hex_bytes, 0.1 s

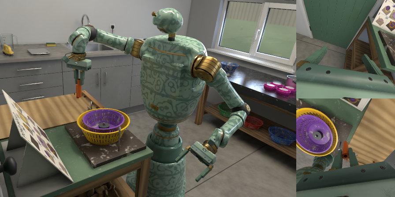R -314 411 1087, -1 100 1, -96 -1 27, 19. L 230 643 765, -71 48 -51, -63 -13 76, 110. Base. Camera 677, 4 40 92, 100 -9 0

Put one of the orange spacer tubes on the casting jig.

8AE70E7F0817809712DF3800800800800800800000800800800
